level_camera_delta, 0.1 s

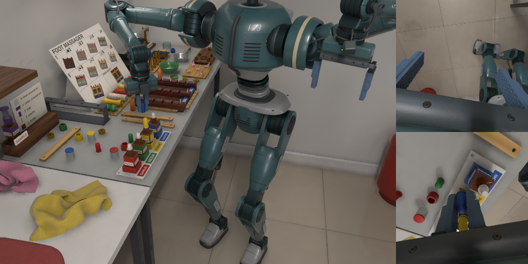R -199 623 1146, -1 100 0, 90 1 44, 14. L 357 380 811, 0 100 0, -82 0 57, 110. Base. Camera 753, 0 53 85, 100 -1 0

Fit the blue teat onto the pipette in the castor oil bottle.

R530499506500500499499 L500500500 B500500500
